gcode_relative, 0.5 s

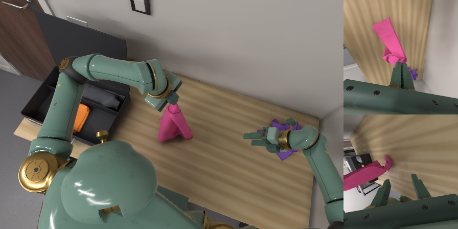R 456 -302 989, 1 68 -73, 3 -73 -68, 49. L 419 12 1162, 28 -23 -93, 89 -31 34, 2. Base. Camera 76 -100 1838, 39 13 -91, 36 -93 2

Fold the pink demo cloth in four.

T1 G91 G1 X-7.2 Y32.0 Z10.8 A8.0 B0.6 C-0.6 S49.0
T2 G91 G1 X6.1 Y-3.2 Z68.9 A-1.9 B-5.5 C-6.0 S0.9
